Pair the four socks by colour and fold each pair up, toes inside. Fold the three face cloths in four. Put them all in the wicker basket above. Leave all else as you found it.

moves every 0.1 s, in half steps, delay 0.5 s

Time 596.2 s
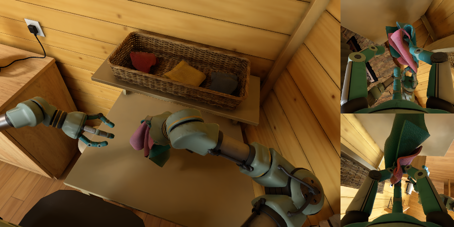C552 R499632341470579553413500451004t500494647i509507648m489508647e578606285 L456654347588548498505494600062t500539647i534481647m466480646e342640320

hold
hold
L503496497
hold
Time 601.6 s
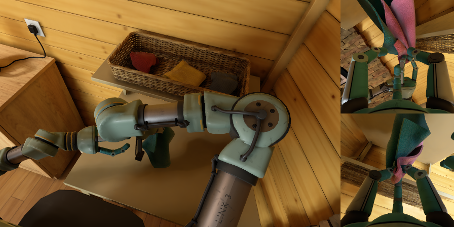C552 R498631344534579551416501554004t500494647i510506647m490508647e545567302 L474646340596514522477500597049t500533647i528484646m471484646e356667311

hold
R503498497
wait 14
Lt500490500i493504501m507504501
hold
Lm506503500
hold
hold
hold
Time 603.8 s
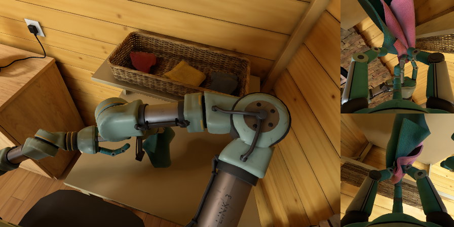C552 R498631344534579551416501554004t500494647i510506647m490508647e545567302 L474646340596514522477500597049t500533647i528484646m471484646e356667311

hold
hold
hold
L505498495500494500500
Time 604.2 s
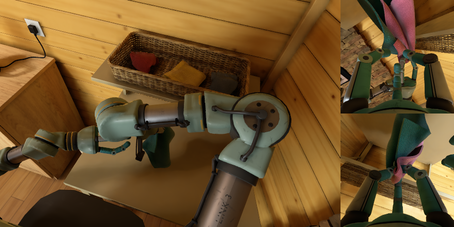C552 R498631344534579551416501554004t500494647i510506647m490508647e545567302 L474646340596514522477500597033t500523647i521488647m478488647e356667311

L511498494502488498500
L522500494502480498500
L528500494503474497500
L536500495501468496500
L538500496501468496500
L537498498501472496500
L535498499500478498500
L533500501500486498500
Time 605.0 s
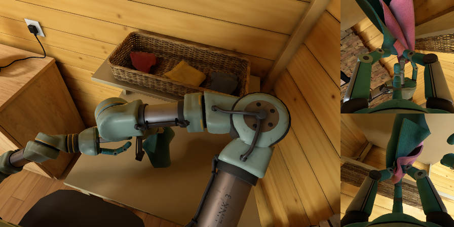C552 R498631344534579551416501554004t500494647i510506647m490508647e545567302 L475646339595514527473499596033t500523647i521488647m478488647e360671309

L530500502
L529500508
L530500513
L530500515
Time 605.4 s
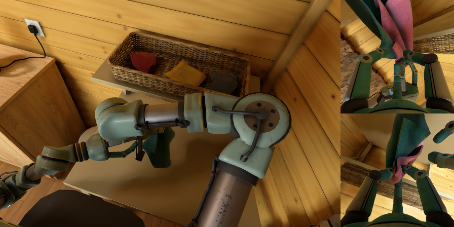C552 R499631344534579551416501554004t500494647i510506647m490508647e545567302 L481646340590511543457500590033t500523647i521488647m478488647e376684302

L528500514
L520500511
L515500507
L507498504
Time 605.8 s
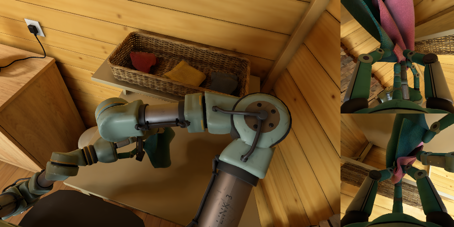C552 R499631344534579551416501554004t500494647i510506647m490508647e545567302 L486647340587511548451500587033t500523647i521488647m478488647e385688299

hold
hold
hold
hold
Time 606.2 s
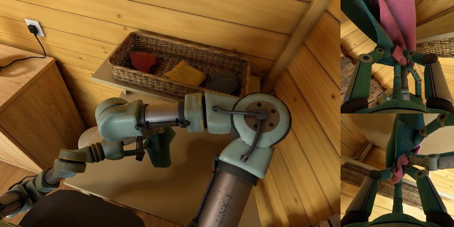C552 R499631344534579551416501554004t500494647i510506647m490508647e545567302 L490647343587511548451500587033t500523647i521488647m478488647e389688301

hold
hold
L499500496
L500500492
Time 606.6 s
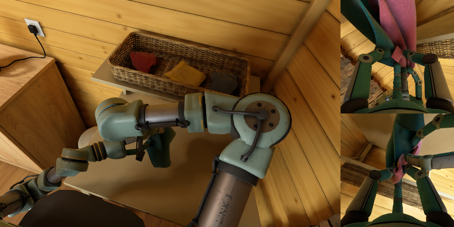C552 R499631344534579551416501554004t500494647i510506647m490508647e545567302 L491647344587511548451500587033t500523647i521488647m478488647e390688301

L498502489
L499500487
hold
L499498494
hold
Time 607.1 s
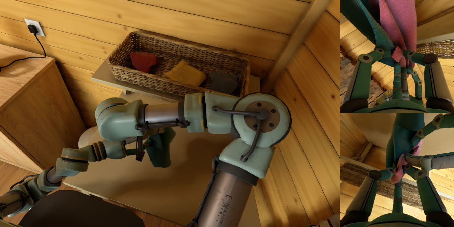C552 R499631344534579551416501554004t500494647i510506647m490508647e545567302 L491647344587511548451500587033t500523647i521488647m478488647e390688301

hold
Lt500503500i494504500m510506501
hold
Lt500503500m510506500
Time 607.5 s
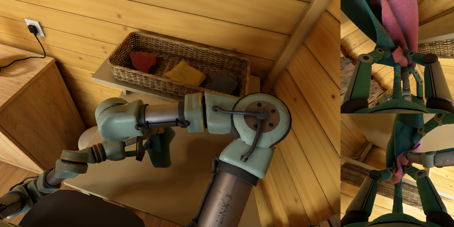C552 R499631344534579551416501554004t500494647i510506647m490508647e545567302 L491648343587511548451500587033t500523647i521488647m478488647e390688300

Lm506503499
hold
hold
hold
hold
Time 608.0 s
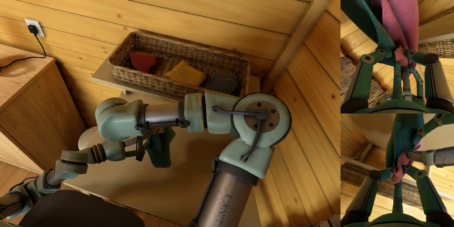C552 R499631344534579551416501554004t500494647i510506647m490508647e545567302 L491648342587511548451500587026t500525647i517490647m484491648e390688300

hold
hold
hold
L493496492
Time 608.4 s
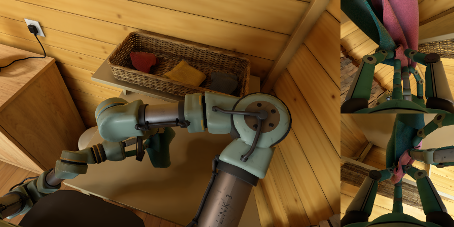C552 R499631344534579551416501554004t500494647i510506647m490508647e545567302 L491648342587511548451500587022t500527647i515491647m490494647e390688300

L486496489
L477494483
L472494480
L472494480
